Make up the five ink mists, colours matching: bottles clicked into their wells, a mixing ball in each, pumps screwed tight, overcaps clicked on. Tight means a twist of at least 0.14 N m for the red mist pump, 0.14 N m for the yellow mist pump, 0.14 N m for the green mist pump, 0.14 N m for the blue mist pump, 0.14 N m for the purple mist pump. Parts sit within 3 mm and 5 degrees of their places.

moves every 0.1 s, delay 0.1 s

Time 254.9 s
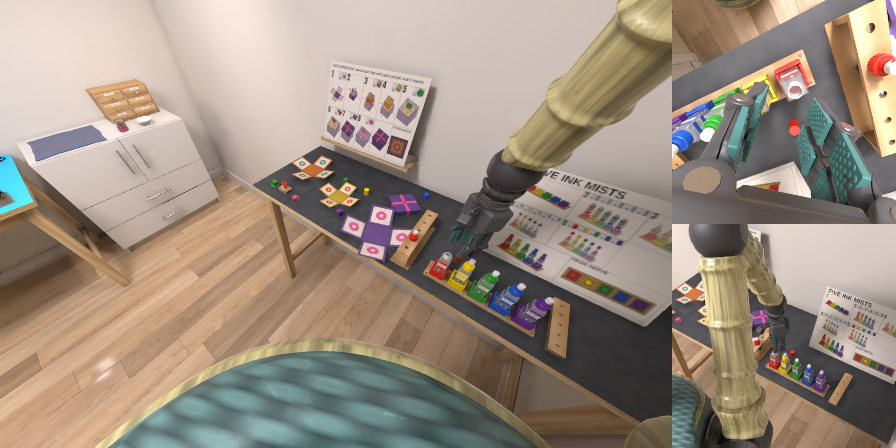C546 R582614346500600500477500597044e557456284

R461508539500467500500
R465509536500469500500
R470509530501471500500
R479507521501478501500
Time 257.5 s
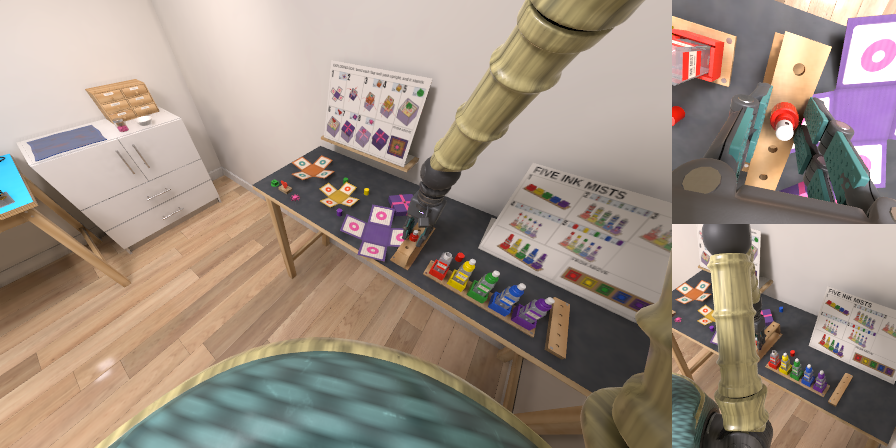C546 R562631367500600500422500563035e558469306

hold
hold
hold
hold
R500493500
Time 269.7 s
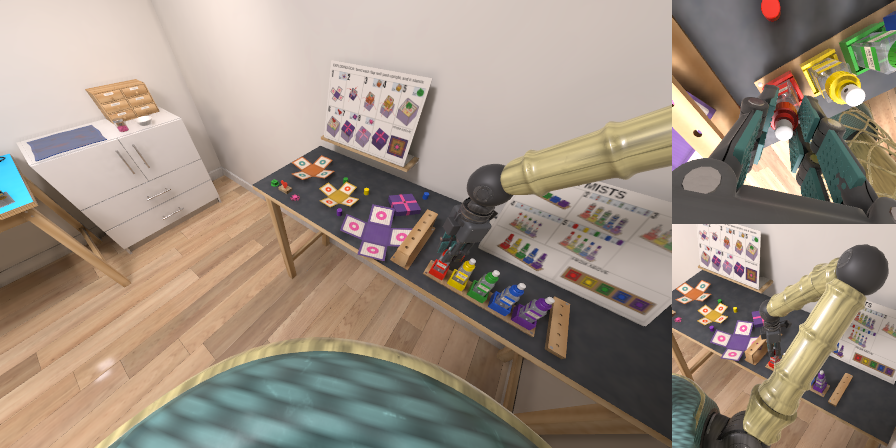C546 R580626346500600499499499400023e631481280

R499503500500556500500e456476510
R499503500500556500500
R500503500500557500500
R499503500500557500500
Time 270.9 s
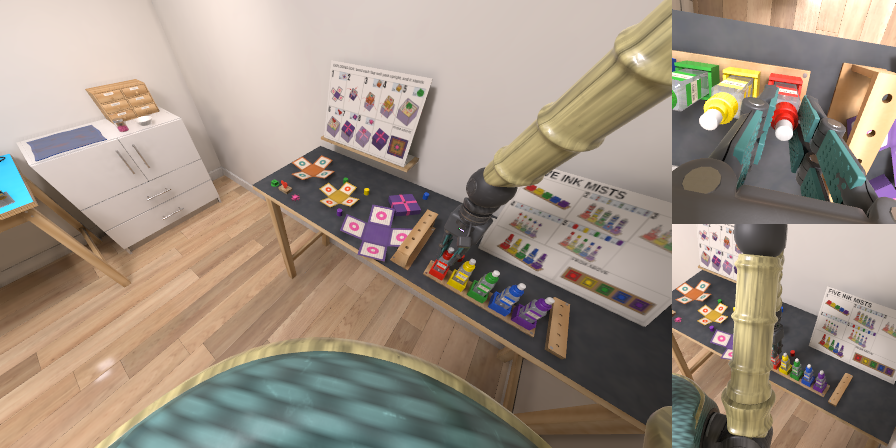C546 R580626346500600500440500580023e576461291

R500503500500533500511
R500503500500518500500
R500502500
hold
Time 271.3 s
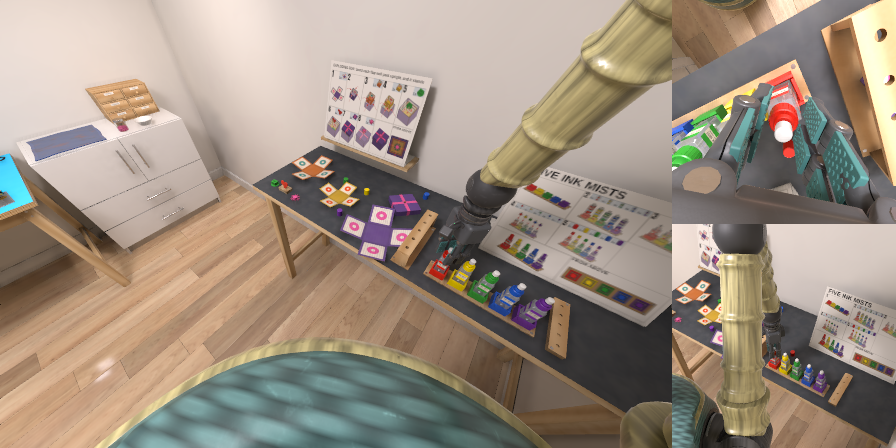C546 R580627346500600500487500599034e567461294

hold
hold
hold
R500500500500478500500
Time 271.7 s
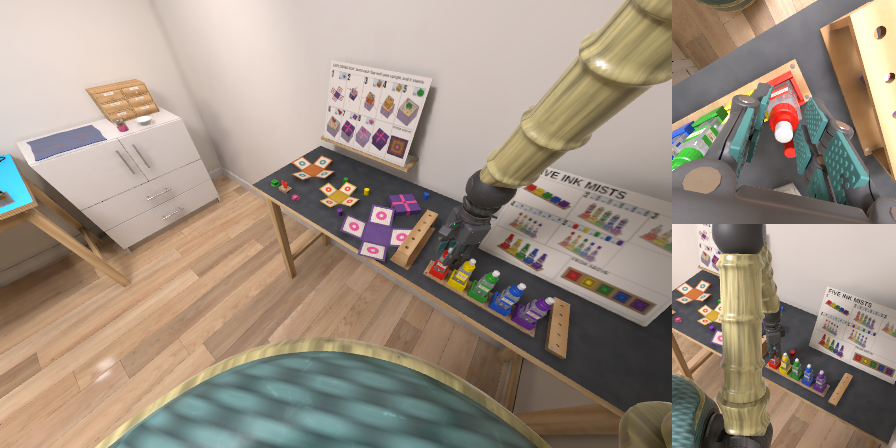C546 R580627346500600500487500599034e566461294

R500499500500455500500e534500492
R500499500500445500500
R500499500500444500500
R499498500500444500500
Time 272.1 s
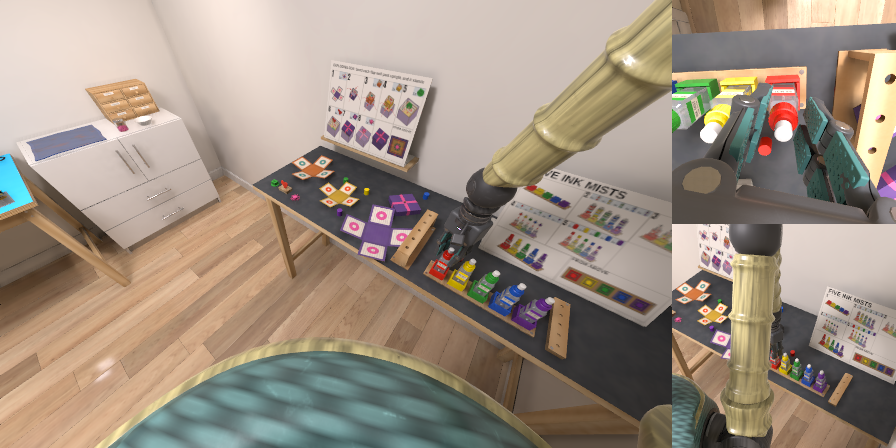C546 R580626346500600500439500579034e577461291

R499498500500445500500
R500499500500445500500e543509491
R500500500500445499500
R500500500500445499500e545514492
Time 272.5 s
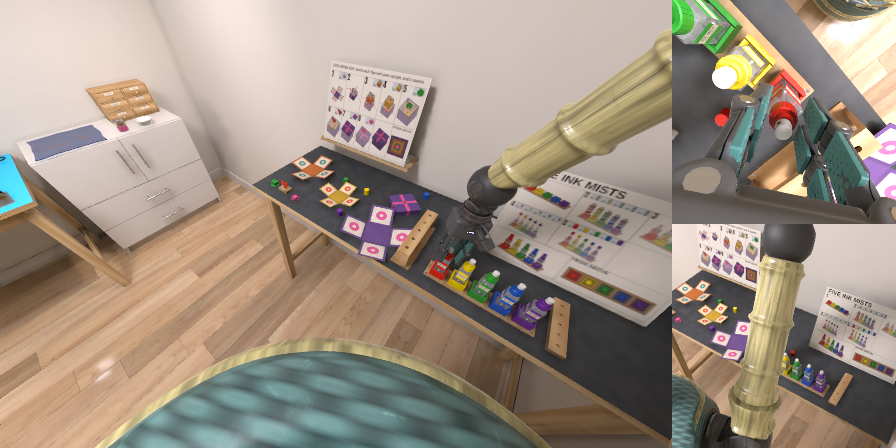C546 R580626346500600500400500508034e595464287

R499500500500445500500
R500501500500445500500
R500501500500445500500
R499500500500445500500e546525491
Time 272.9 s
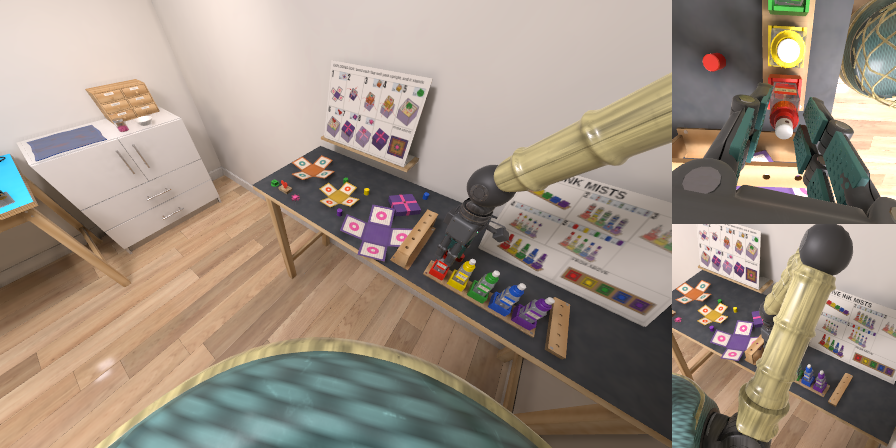C546 R580626346500600500427500432034e614471284

R500500500500444500500
R501500499500444500500
R500500500500445500500e535527493
R498500500500445499500
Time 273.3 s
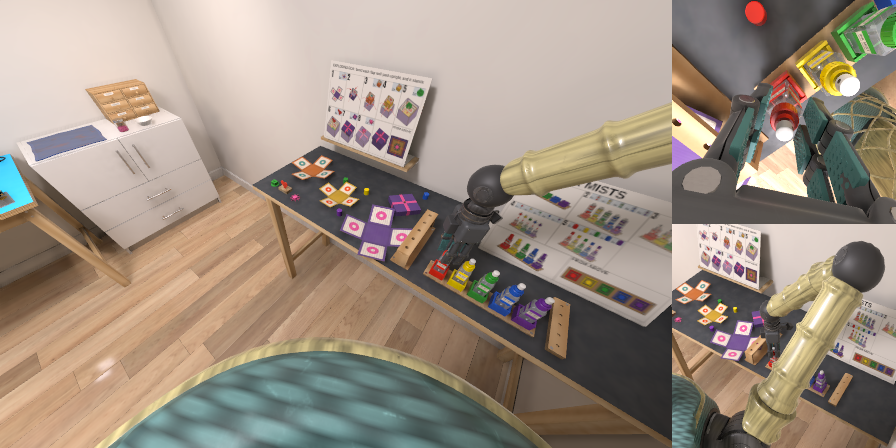C546 R580626346500600500501500400034e632482280

R499500500500445499500e529526496
R500500499500444500500
R500500500500446500500
R500500500500457500500
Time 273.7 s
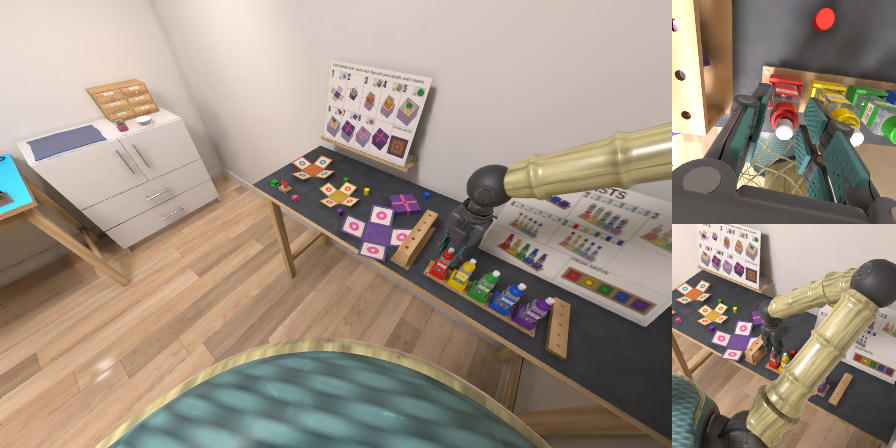C546 R580626346500600500575500433034e645493278

R499500500500469500500e513514498
R499500499500483500500
hold
hold
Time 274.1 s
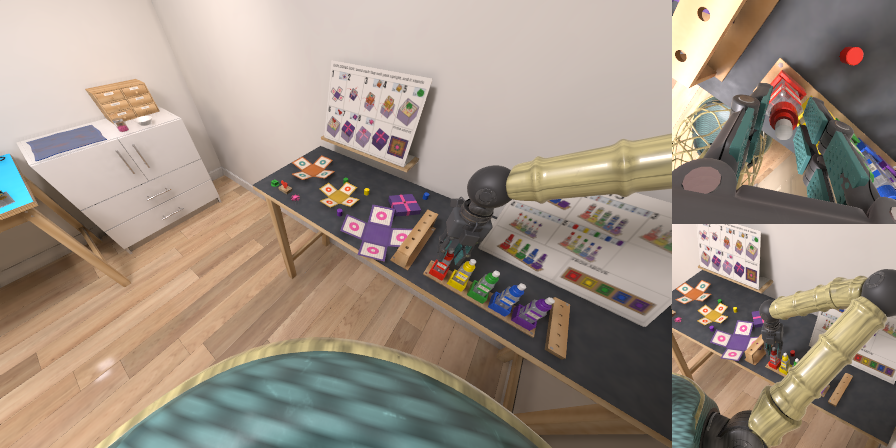C546 R580626346500600500597500476034e650499277

R499500501500501500466
hold
R500500500
hold
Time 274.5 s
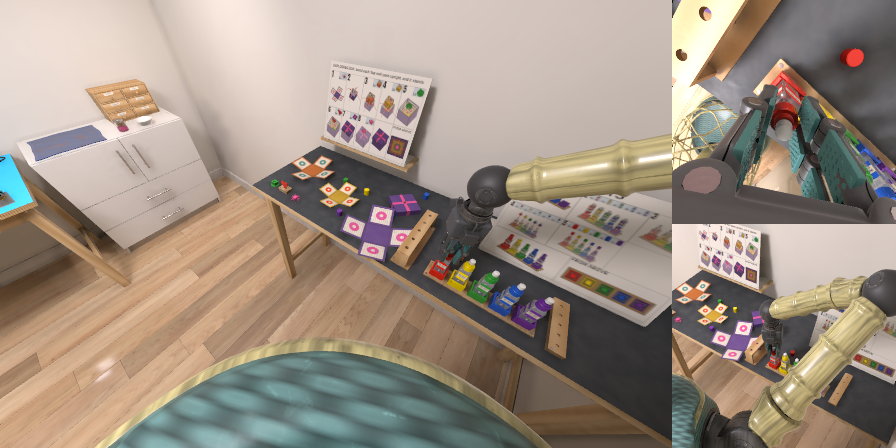C546 R580626346500600500597500476023e650499277

R500500500500503500500
R500501500500522500500
R499501500500542500500e484484504
R499502500500552500500
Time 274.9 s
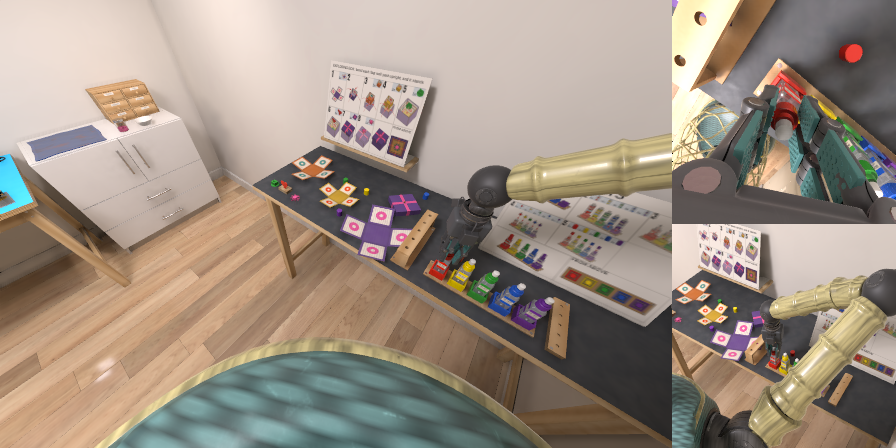C546 R580626346500600500593500464022e649497277

R499503500500555500500e477478506
R500503500500556500500
R500503500500556501500
R500503500500556501500e469476506
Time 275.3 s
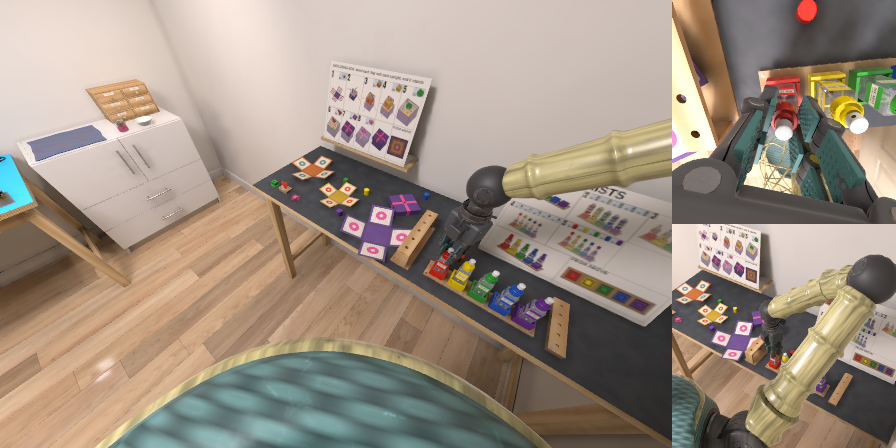C546 R580626346500600500539500408022e639488279

R499503500500556500500
R499503500500556500500e461475509
R499503500500556500500
R500503500500556500500
